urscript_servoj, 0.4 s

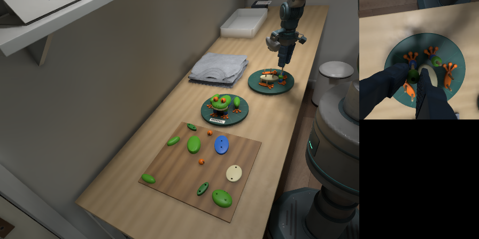R joints 60 40 110 8 33 -33, 298 -428 106, 4 8 -100, 56 83 9, 19. Torso joints 268. Base. Camera 302 673 748, 38 -65 -66, -92 -35 -18
servoj([1.0494, 0.6991, 1.9184, 0.1397, 0.5741, -0.5756])
rq_move(200)
set_torso([0.268])
set_base([0.000, 0.000, 0.0000])

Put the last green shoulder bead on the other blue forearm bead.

servoj([1.0497, 0.7184, 1.9184, 0.1440, 0.5549, -0.5811])
rq_move(214)
set_base([0.000, 0.000, -0.0002])
